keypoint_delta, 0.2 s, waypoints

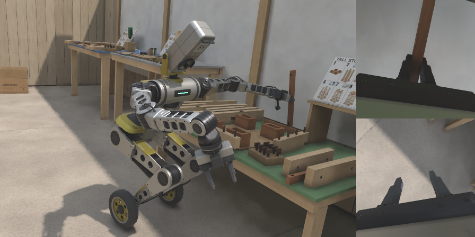R 176 432 885, 39 91 11, 92 -40 4, 59. L 809 367 2077, 82 25 51, -53 0 85, 19. Base. Camera 595, 2 26 97, 100 -8 0

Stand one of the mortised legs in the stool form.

R500500500 L501516501510500484490500515 B500500500
